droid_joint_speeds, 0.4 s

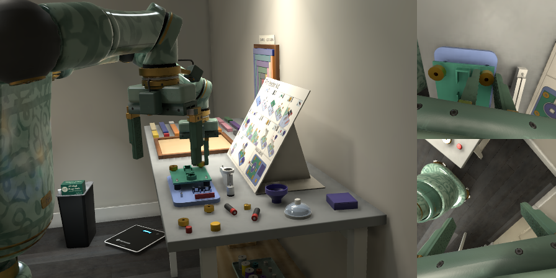R joints 112 43 -94 114 136 -110 43, 444 -173 216, 0 0 -100, 89 -46 0, 110. L joints 112 56 -126 101 114 -75 155, 484 337 58, 0 0 -100, 100 4 0, 23. Torso joints 288. Base. Camera 532 -935 414, -2 97 -22, 100 0 -5

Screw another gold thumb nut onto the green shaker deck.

[0.00, 0.00, 0.00, 0.00, 0.00, 0.00, 0.00, 0.00, -0.15, 0.06, 0.21, 0.01, -0.05, -0.14, -1.50, 1.00, 0.000, 0.000, 0.000, 0.000]
